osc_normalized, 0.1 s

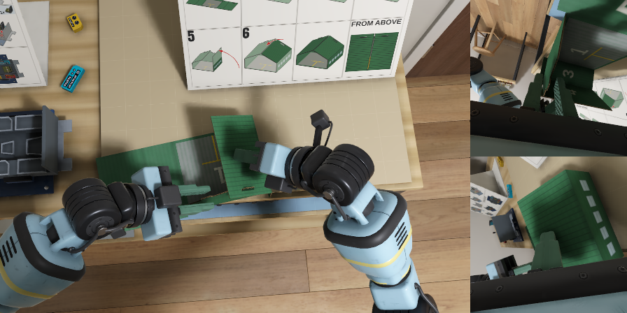R 585 -243 112, 46 60 -65, -19 -65 -73, 0. L 530 -161 98, -1 -79 -61, 100 0 -2, 20. Base. Camera 380 -163 991, 23 -8 -97, -24 -97 2

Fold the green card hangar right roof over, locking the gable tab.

[0.000, 0.000, 0.000, 0.000, 0.000, 0.000, 1.00, -0.031, 0.097, 0.002, 0.000, -0.060, -0.014, 1.00, 0.000, 0.000, 0.000]
